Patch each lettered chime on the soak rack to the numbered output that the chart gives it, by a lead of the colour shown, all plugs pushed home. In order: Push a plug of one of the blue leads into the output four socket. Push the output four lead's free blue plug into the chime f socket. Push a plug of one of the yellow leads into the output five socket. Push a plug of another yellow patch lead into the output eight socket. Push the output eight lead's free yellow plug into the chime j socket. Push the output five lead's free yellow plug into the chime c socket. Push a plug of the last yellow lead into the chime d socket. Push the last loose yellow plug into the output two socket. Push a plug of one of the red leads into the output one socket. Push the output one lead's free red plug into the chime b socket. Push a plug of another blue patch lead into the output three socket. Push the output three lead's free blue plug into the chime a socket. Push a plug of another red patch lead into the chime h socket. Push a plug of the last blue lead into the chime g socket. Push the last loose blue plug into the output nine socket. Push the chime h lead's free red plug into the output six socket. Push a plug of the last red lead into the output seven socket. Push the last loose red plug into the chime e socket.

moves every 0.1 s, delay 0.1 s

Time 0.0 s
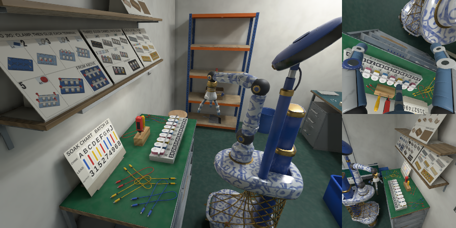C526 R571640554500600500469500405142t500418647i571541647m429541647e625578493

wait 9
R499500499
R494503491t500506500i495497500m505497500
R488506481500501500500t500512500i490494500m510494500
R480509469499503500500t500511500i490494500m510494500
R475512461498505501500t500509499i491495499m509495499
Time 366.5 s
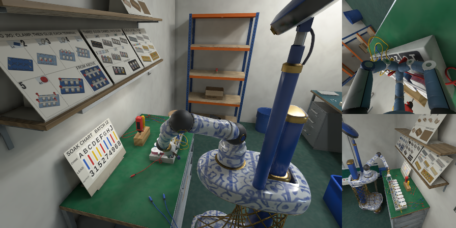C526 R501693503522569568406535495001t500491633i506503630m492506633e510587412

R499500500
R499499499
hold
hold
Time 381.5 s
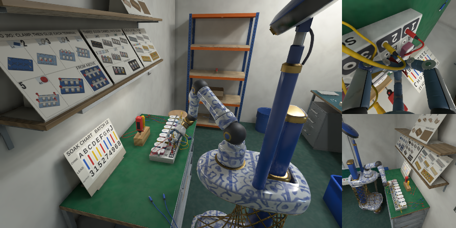C526 R497689521433557452455418465002t500491629i509502633m492502633e542583509

R496504500
R496503500
R496503500
R497502500
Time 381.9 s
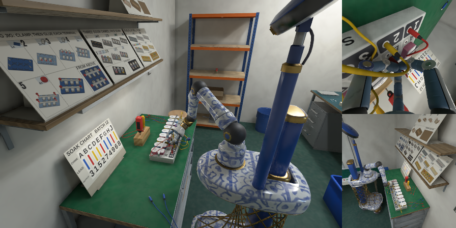C526 R496690521433557452455418465002t500491629i509502633m491502633e541585509

R497502500t500502500i489496493
R499502500501500499500
R501502500502500498500
R502502500503500496500
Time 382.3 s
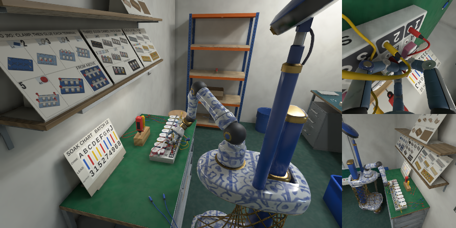C526 R495691521434558453454419464001t500492629i508503633m491502633e541584509

R502502501504500495500
R502502501505500494500t500502499i488495492m512496492
R501502501505500493500
R501502500504500494500m512495492
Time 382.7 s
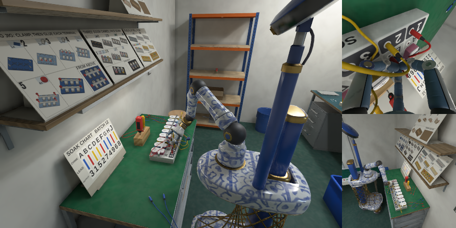C526 R496691521438565456449424460001t500492630i508503633m492503633e539581505

R501502500503500496500e492497493
hold
hold
R500502501500500499500
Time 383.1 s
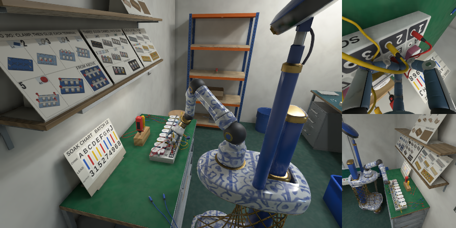C526 R496691521441569458445428458001t500492630i508503633m492503633e537579503

hold
hold
R501502500
hold
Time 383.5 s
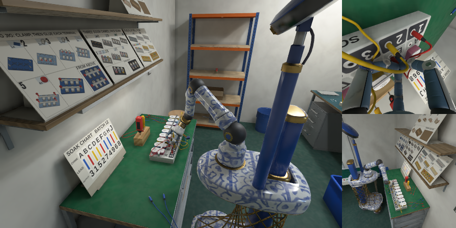C526 R496691521441569458445428458001t500492630i508503633m492503633e537580503

R501503500
R501504501
R500505501
R500506500t500502499
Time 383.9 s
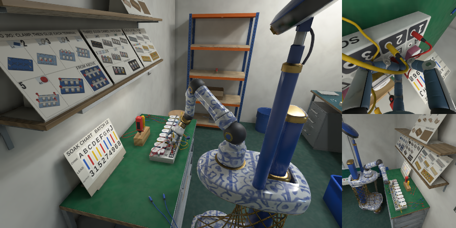C526 R496692521441569458445428458001t500492630i508503633m491503633e537580503

R500507500
R500508500
hold
R501504501t500502499
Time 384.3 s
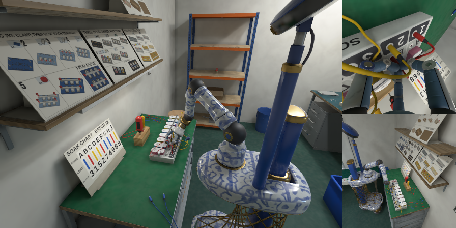C526 R496693521441569458445428458001t500492630i508504633m491503634e537581504

R501502501
R501501501
R501500501
R501499501
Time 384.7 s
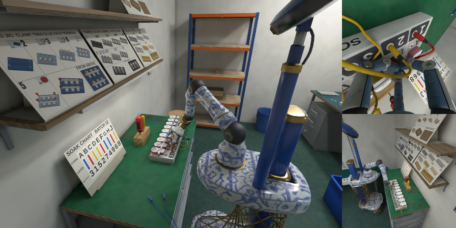C526 R496693521441569458445428458001t500492630i508503633m492503634e537580504

hold
Rt500503498i487495491
hold
Rm513495491
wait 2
Rt500502499i489496492m511496492
Rt500497500i496500495m504500495
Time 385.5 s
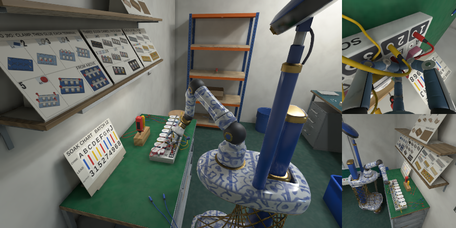C526 R496692521442569458445428458001t500492630i508503634m492502634e537580504

Rt500492502i504505498m496505498
Rt500491503i507506499m493507499
Rt500493502i508506500m492507500
Ri505504501m495504501
Ri502501500m498501500
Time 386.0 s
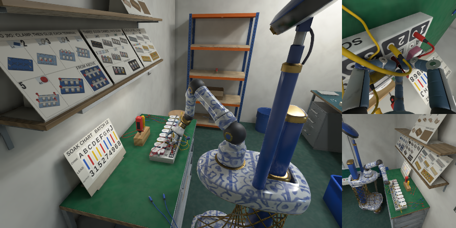C526 R496692521442569458445428458018t500483633i515508632m485509633e537580504

hold
R503495501
R508486505
R510473503501499500500
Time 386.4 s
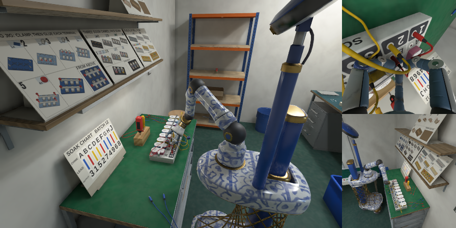C526 R498690522442570458445428458020t500482633i516509632m484509633e538578503

R507460496503499500500
R499455484507497499500
R490459473512494498500
R482468465517492495500
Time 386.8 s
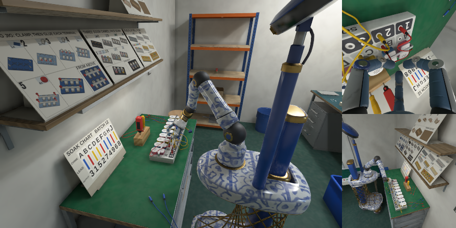C526 R498674517444574463446434448020t500482633i516509632m484509633e542563491

R479477462520490491500
R479484462520489488500
R479488462520488485500
R478491462519488484500e495487449
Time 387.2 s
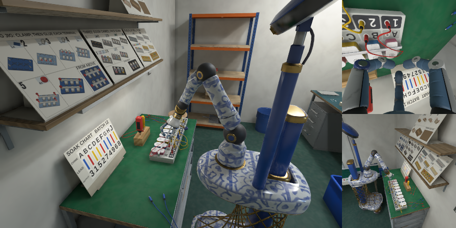C526 R490666502461590480447460425020t500482633i516509632m484509633e543550468

R477493461517487484500e489494452
R476495460515486485500
R475497458512485485500
R475498457509484487500
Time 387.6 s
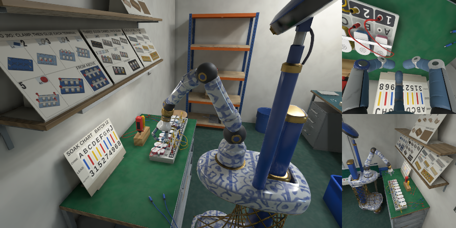C526 R481664486484599495458489410020t500482633i516509632m484509633e538549450

R474500455507483489500
R478500453505483493500
R484500451503483498500
R491500449503483502500e507498478
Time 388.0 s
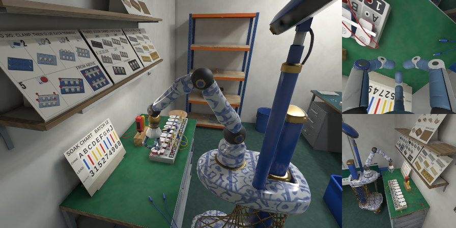C526 R472664466495600501481500402020t500482633i516509632m484509633e534551440

R499500449505483505500e515494476
R503501448507483507500
R505502449510484508500
R504504450513484507500
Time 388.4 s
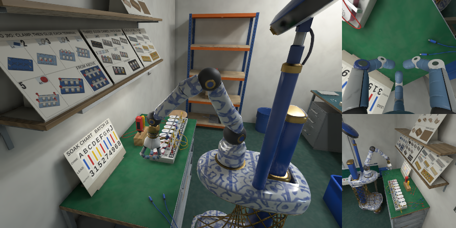C526 R472665445485598509504510401020t500482633i516509632m484509633e541549429

R504507451516485506500
R503510453518486504500
R503514454520487501500e511523437
R503520456520488499500
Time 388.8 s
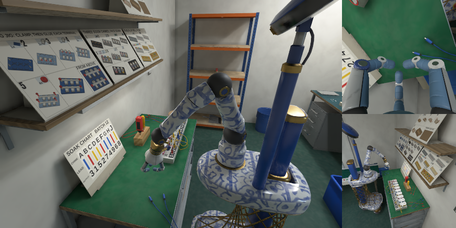C526 R473669426476593529523534409020t500482633i516509632m484509633e546554409

R503526458518489497500
R502533463514491495500
R502538469510494495500
R501536479505496497500
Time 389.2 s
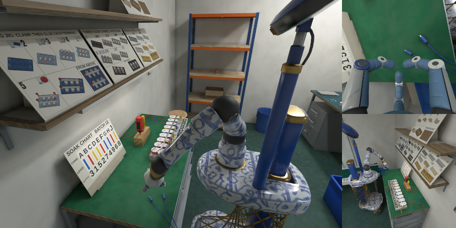C526 R473681411477586545537551422020t500482633i516509632m484509633e545569389

R501528489
R501518496
R500510498
R500504499
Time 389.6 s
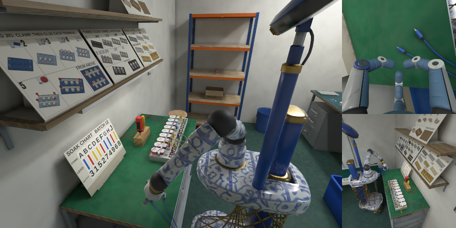C526 R474690407477586546539551423020t500482633i516509632m484509633e543576384

R500501500500500500500
hold
hold
R500510507500499500500
R499521514500497500500
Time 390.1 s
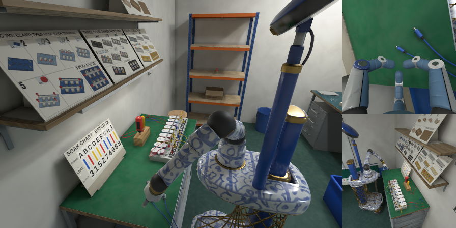C526 R474691407477586546539551423020t500482633i516509632m484509633e542577384

R498527517500496500500
R498527516500496500500
R500524511
R500520506499498500500
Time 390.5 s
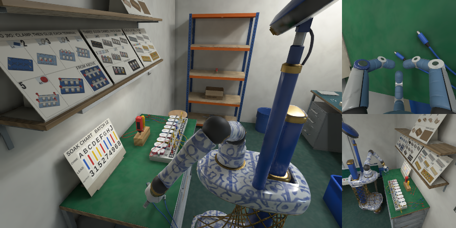C526 R473702414475586545543552426020t500482633i516509632m484509633e537583383

R500514502
R500511500
R500510500e500511493
R500509500e500510494
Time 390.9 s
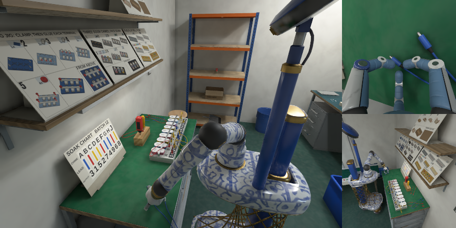C526 R473708415474586544544551426020t500482633i516509632m484509633e536588381

Re500506497
R500505501i500502501
Rm500503502
Ri500504502
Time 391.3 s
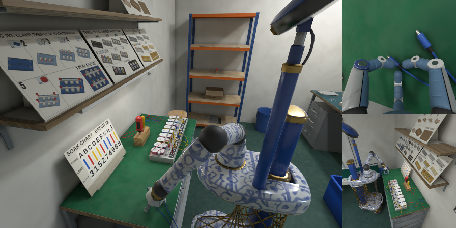C526 R473709414474586543544550425018t500482633i516506631m485506631e536588381

Rm500504502
Ri499505502m500505502
R500504502t500503500i498503502m502503502
R500503503t500505500i496501501m504500501
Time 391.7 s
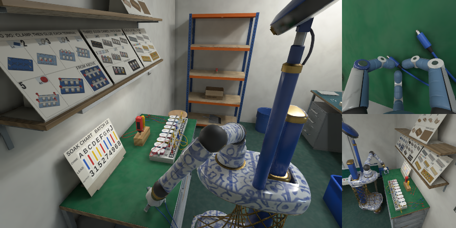C526 R473709414474586543544550425018t500482633i516507631m485507631e536588381

R500502504t500505500i496500501m504500501
R500503504t500505500i495499501m505499501
R500505503i496498500m504498500
Rt500498501i496498500m504498500
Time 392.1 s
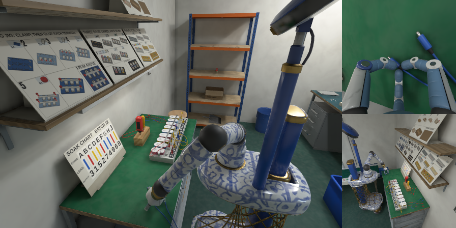C526 R473708415474586544543551426010t500487632i512506633m488506633e536588381

R500504501501500500500i496498500m505498500
R500502500i496498500m501501500
R499498501i495499500
R499493502t500501500i498500498m503500498
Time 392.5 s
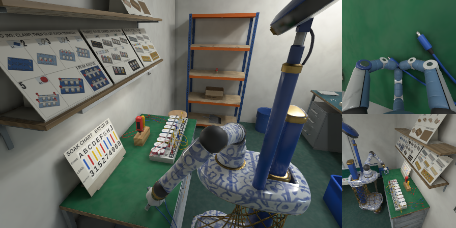C526 R473709415474586544543551426007t500485632i509504633m490504633e536588380

R500487502t500503498i495498496m506497496
R501481500i495498495m508497495
R500477499t500504498i493497495m508496495
R500476500i492497495m509497495
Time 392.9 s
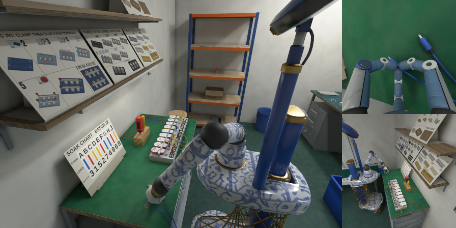C526 R473703415474586544543551426005t500487631i509503633m491504633e538582382

R500478501t500503499i491497494m509496494
R500486500t500503499i490496493m510496493
R500494500t500503499m511496493
Rt500503499i489496492
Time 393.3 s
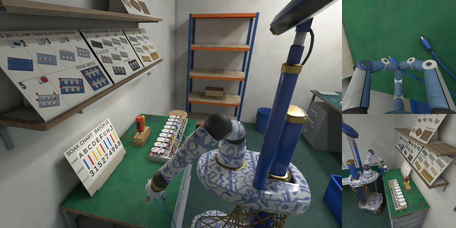C526 R473695416474586544543551426003t500490629i509503633m491503633e540578385

hold
R500499501t500502500m511496493
R500490502
R502479505499501501500
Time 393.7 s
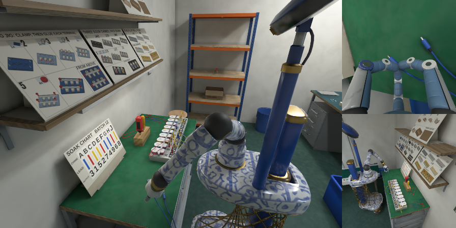C526 R473695416474586545543552426002t500491629i509502633m492502633e541576385

R505468513497503502500t500503499i488496492m511496492
R507461521494505504500
R508461528489507505500
R510464532485510505500m512496492
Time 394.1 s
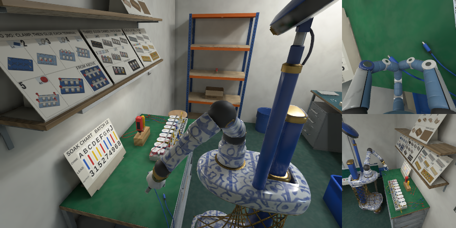C526 R475681422472587540538548421001t500491630i509502633m492502633e546562396

R511470534482512504500
R512474536481513501500
R512479539482514498500
R512482541483514496500
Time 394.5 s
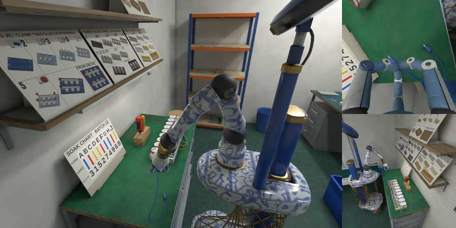C526 R480669436474594521521527406001t500491630i509502633m492502633e549547422

R512484542484515494500
R513486543486516492500
R513490543489517491500
R514493545492517491500e493501515
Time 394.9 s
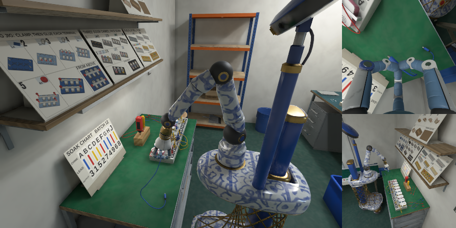C526 R486663453485599505500505400001t500491630i509502633m492502633e551543439

R514494546495517493500e493502511
R515495547496518495500e494502512
R515497548497518499500e498501514
R516499548497518503500e502499516
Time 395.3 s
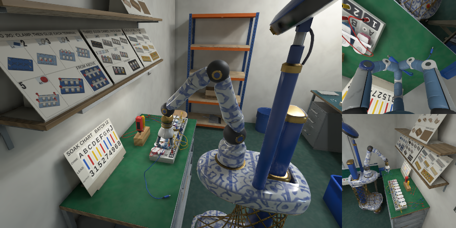C526 R492661472494600499475498403001t500491630i509502633m492502633e549544444

R516500546495517508500e506498520
R516501544493516512500e507499523
R516503542491515514500
R516504541489515516500
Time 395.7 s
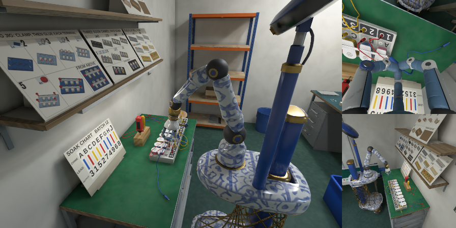C526 R498661491480598493454484412001t500491630i509502633m492502633e551543454

R515505539486514517500
R514506539484512518500
R513507538482511518500
R512509537480511517500
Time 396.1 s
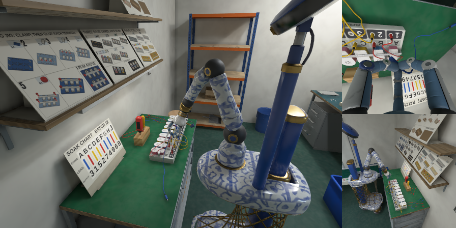C526 R504664508452585478446452431001t500491630i509502633m492502633e549549471

R513512537478510515500
R513515538478509513500
R514521538480508510500
R513527537482506507500e499551554
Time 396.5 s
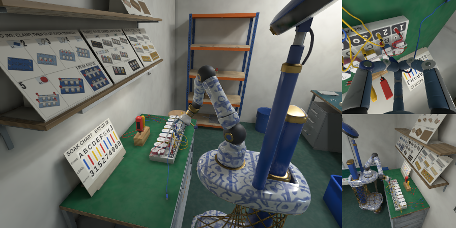C526 R509668522436568464449427454001t500491630i509502633m492502633e546565496

R511533531488504503500
R508536523493503501500
R505531512
R502523505
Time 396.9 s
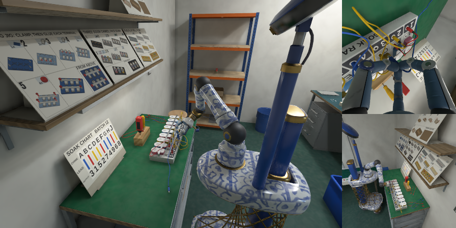C526 R513681533431558457451419469001t500491630i509502633m492502633e547582511

R500513501
R500507500500500500500
hold
hold
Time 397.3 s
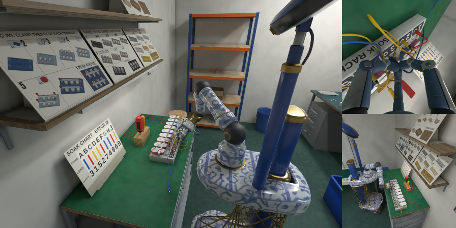C526 R513686534431558457451419469001t500491630i509502633m492502633e547585512

hold
hold
hold
R495503501499500501500
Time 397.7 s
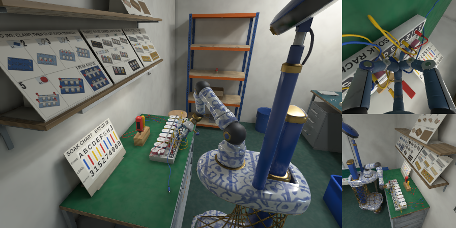C526 R513686534431558457451419469001t500491630i509502633m492502633e546585512

R492506501
R492508501499500501500
R494506500
R496504500
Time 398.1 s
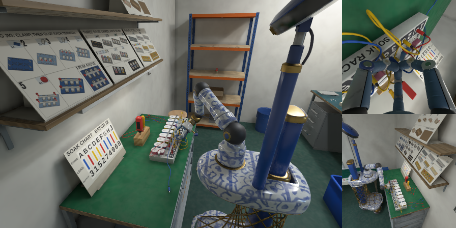C526 R510689535430557456452418470001t500491630i509502633m492502633e546588514

R496504500
R496503500
R496503500
R497502500
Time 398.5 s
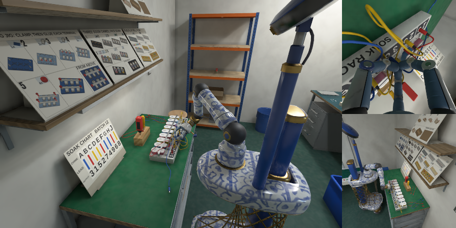C526 R509690535430557456452418470001t500492629i509502633m492502634e545589514

R497503500
R498503500501500499500
R500502500502500497500
R502502501503500495500
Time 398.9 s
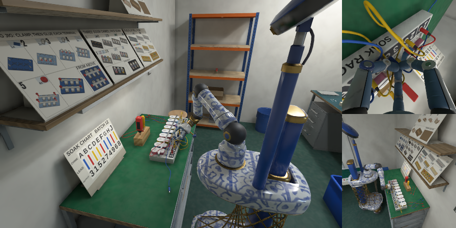C526 R508691534431558457451418470001t500492629i509503633m492503634e544589513

R503502500504500494500
R502502500504500493500
R502502500504500493500m512495491e490492490
R501502500504500494500i488495491
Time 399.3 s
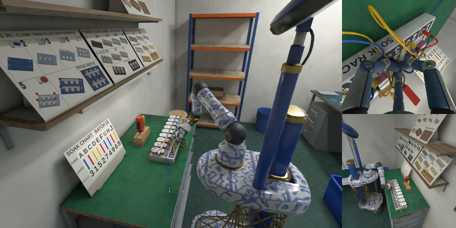C526 R509691535436565460444424466001t500492630i509503634m492503634e541585510

R501502500503500496500
hold
hold
R501502501500500499500
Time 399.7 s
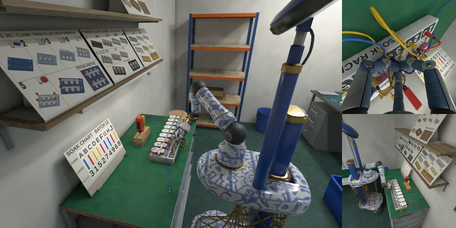C526 R509691535439569462441428463001t500492630i509503634m492503634e540584508

hold
hold
R501503501
R502504501
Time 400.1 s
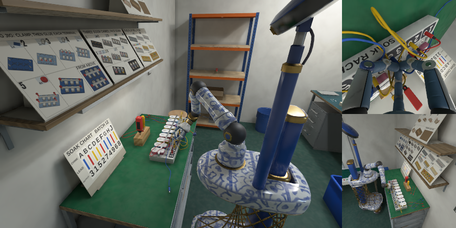C526 R509691535439569462441428463001t500492630i509503634m492503634e540584508

R502506501
R501507500
R500507500t500502499
R500507500t500502499
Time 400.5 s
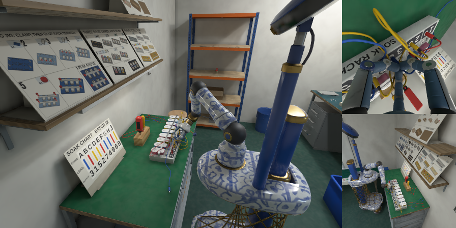C526 R509692535439569462441428463001t500493630i509504633m492504634e540585509

hold
hold
R501502500
R501501500
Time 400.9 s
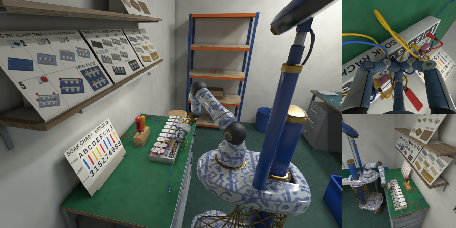C526 R509693535439569462441428463001t500493630i509504633m492504634e540585509

R501500501
R501499501
hold
hold
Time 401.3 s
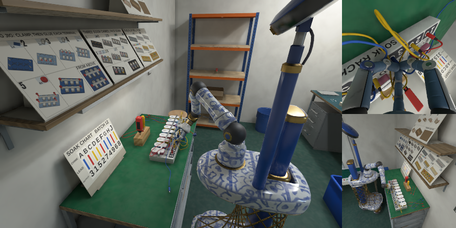C526 R509693535439570462441428463001t500492630i509503634m492503634e540585509

hold
Rt500502499i489496492m510496492
Rt500497501i496500496m503500496
Rt500492502i504504498m495504498
Rt500490503i507506499m493506499
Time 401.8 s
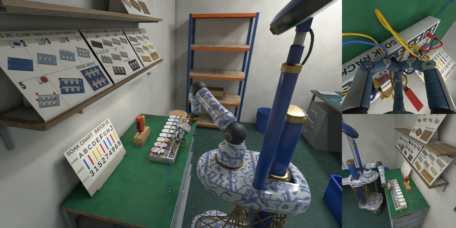C526 R509693535439570462441428463002t500491630i509503633m491503633e540585509

Rt500492502i507506500m492506500
Rm495504501
Rt500499500i502501500
hold
